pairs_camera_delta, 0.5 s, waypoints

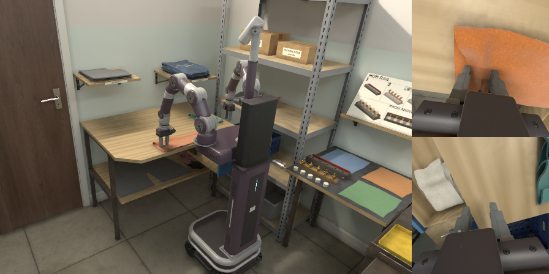R 169 -143 2265, -6 90 42, -48 -40 78, 34. L -281 52 1992, -6 90 43, 78 -22 58, 35. Base. Camera 1744, 6 -90 -43

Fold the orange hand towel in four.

R: position x=+0 y=+0 z=+0 | L: position x=-12 y=-8 z=-15 rotation rx=+2.0 ry=+1.4 rz=-2.7 grip=+11
